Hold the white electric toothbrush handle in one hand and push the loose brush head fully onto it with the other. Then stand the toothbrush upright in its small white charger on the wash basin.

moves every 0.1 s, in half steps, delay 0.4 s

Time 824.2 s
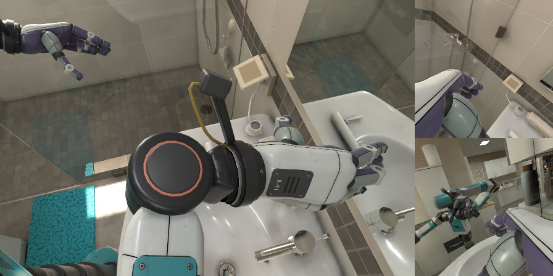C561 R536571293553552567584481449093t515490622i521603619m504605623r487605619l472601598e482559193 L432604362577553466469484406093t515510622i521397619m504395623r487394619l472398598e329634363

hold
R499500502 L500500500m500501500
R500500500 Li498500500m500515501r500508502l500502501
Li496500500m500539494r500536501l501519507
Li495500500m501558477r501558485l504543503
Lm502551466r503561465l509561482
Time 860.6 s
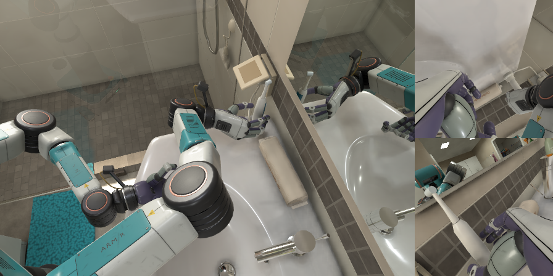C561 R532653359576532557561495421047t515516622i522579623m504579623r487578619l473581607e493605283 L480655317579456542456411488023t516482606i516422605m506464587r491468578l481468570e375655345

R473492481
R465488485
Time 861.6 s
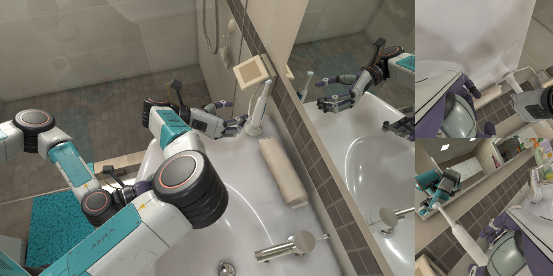C561 R514648357576532557562495421047t515516622i522579623m504579623r487579619l473581607e490599285 L480655317579456542456411488023t516482606i516422605m506464587r491468578l481468570e375654345

hold
hold
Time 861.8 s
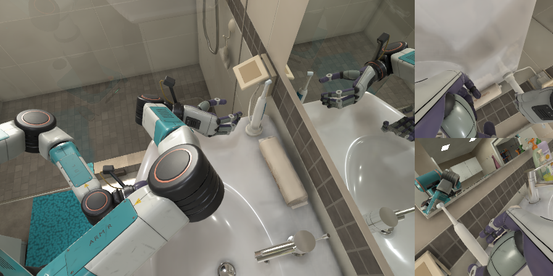C561 R511647358576532557562495421047t515516622i522579623m504579623r487579619l473581607e488598287 L480655317579456542456411488023t516482606i516422605m506464587r491468578l481468570e375655345

hold
hold
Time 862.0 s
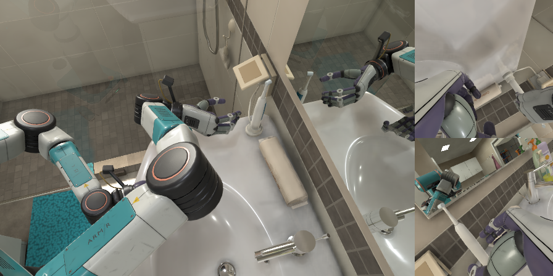C561 R511647358576532557562495421047t515516622i522579623m504579623r487579619l473581607e488597288 L480655317579456542456411488023t516482606i516422605m506464587r491468578l481468570e375655345

hold
hold
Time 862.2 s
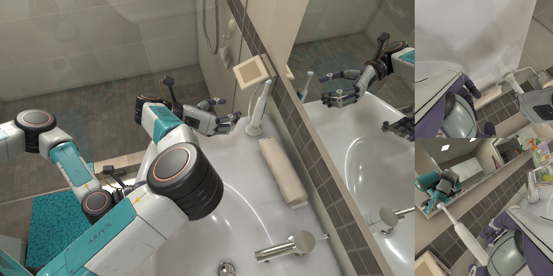C561 R511647358576532557562495421047t515516622i522579623m504579623r487579619l473581607e488598288 L480655317579456542456411488023t516482606i516422605m506464587r491468578l481468570e375655345

hold
hold
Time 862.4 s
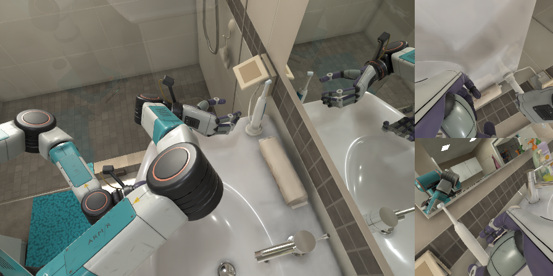C561 R511647358576532557562495421047t515516622i522579623m504579623r487579619l473581607e488598288 L480655317579456542456411488023t516482606i516422605m506464587r491468578l481468570e375655345

hold
R500500500
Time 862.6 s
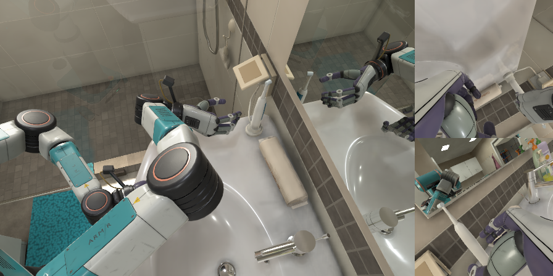C561 R511647358576532557562495421047t515516622i522579623m504579623r487579619l473581607e488598288 L480655317579456542456411488023t516482606i516422605m506464587r491468578l481468570e375655345

R501500498
hold
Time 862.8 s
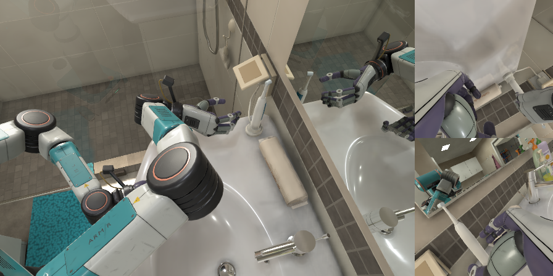C561 R511647358576532557562495421047t515516622i522579623m504579623r487579619l473581607e488598288 L480655317579456542456411488023t516482606i516422605m506464587r491468578l481468570e375655345

hold
hold
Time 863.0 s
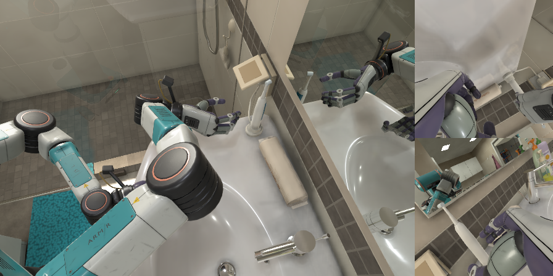C561 R511647358576532557562495421047t515516622i522579623m504579623r487579619l473581607e488598288 L480655317579456542456411488023t516482606i516422605m506464587r491468578l481468570e375655345

hold
hold
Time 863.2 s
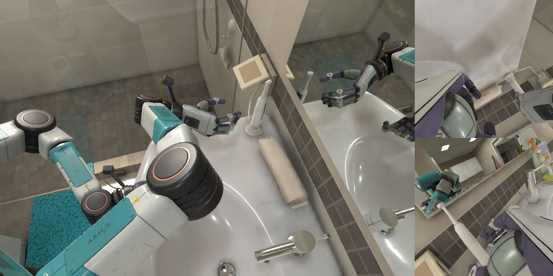C561 R511647358576532557561495421047t515516622i522579623m504579623r487579619l473581607e488598288 L480655317579456542456411488023t516482606i516422605m506464587r491468578l481468570e375655345

hold
hold
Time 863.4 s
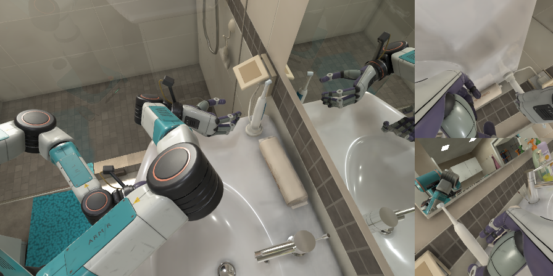C561 R511647358576532557561495421047t515516622i522579623m504579623r487579619l473581607e488598288 L480655317579456542456411488023t516482606i516422605m506464587r491468578l481468570e375655345

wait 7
R498498499
R498498499 L498498499
hold
hold
L499500502
hold
R499500502
done
